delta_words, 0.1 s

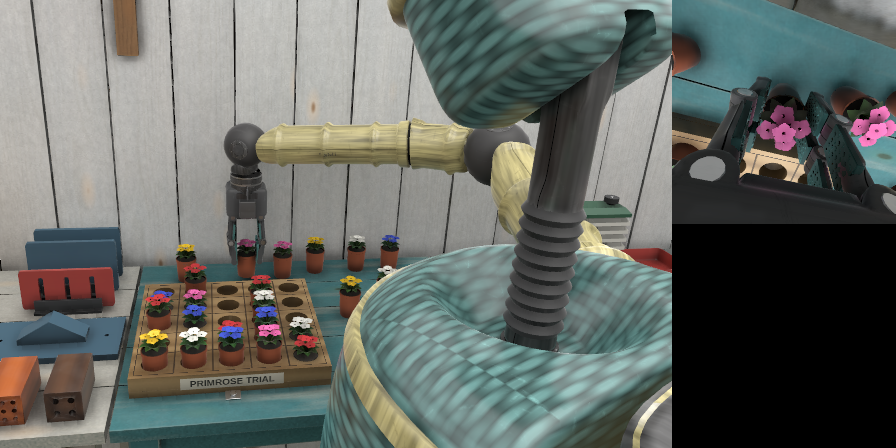R -161 558 1234, 0 100 0, 98 0 19, 38. Base. Camera 1475, 2 37 93, 100 -5 0

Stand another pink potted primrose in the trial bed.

R left 2 up 39 near 9 tipaway 0 close 2 B500500500
